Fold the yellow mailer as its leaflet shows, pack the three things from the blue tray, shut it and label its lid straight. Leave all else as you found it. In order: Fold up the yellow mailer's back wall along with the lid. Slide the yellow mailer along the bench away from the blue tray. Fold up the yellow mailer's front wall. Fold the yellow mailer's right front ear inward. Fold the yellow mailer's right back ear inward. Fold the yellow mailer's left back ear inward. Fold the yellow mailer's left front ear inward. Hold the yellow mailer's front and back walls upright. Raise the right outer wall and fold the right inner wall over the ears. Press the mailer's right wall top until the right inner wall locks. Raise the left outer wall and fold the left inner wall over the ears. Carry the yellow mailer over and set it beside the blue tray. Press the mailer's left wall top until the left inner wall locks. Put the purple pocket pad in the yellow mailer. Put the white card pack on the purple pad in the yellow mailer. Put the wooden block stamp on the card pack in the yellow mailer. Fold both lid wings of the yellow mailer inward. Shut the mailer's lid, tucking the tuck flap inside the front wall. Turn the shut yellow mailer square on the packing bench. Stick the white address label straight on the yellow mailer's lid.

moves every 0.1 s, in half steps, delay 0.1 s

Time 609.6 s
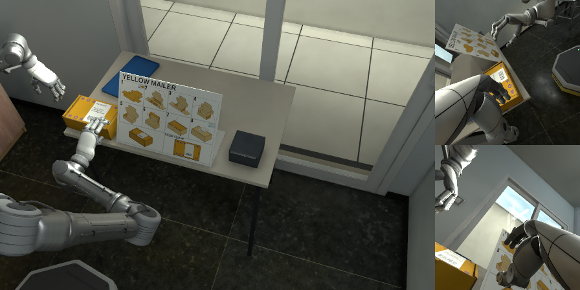C552 R386790493530546583522412541059t513513634i525588635m507589636r488589631e439781388 L325787536475597507406474524060t512487634i524411635m506411636r488411631e247751491

hold
hold
hold
hold
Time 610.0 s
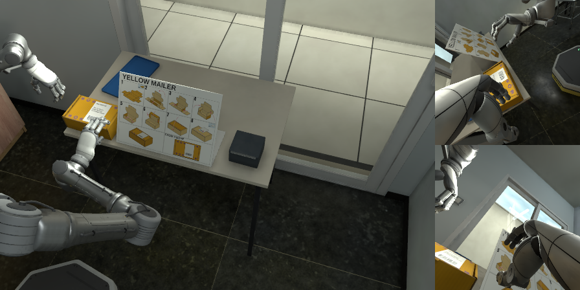C552 R386790493530546583522412541059t513513634i525588635m507589636r488589631e439781388 L325787536475597506406474524060t512487634i524411635m506411636r488411631e247751491

done
